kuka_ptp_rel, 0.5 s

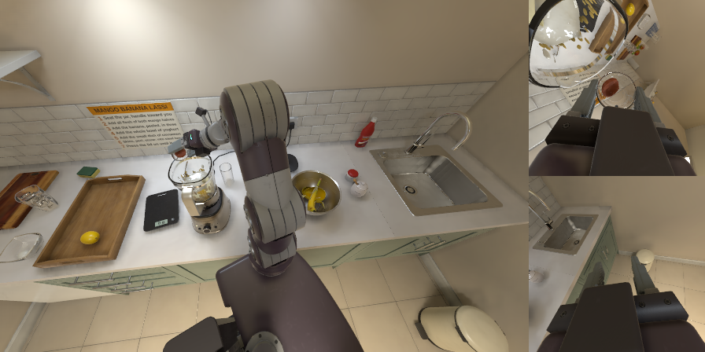R joints 27 -7 34 120 -46 -35 27, 489 -308 1301, 88 0 -47, 0 -100 0, 51. L joints 84 0 21 114 96 -51 69, -70 599 1346, -73 47 -50, -65 -24 72, 65. Torso joints 907. Base. Head 62 52. Camera -25 68 1776, 29 55 -79, 88 -47 0

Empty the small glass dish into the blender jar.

L: PTP_REL {A1 -5.22, A2 0.24, A3 11.07, A4 0.86, A5 -14.92, A6 -16.90, A7 32.30}
L: GRIP(60.9)
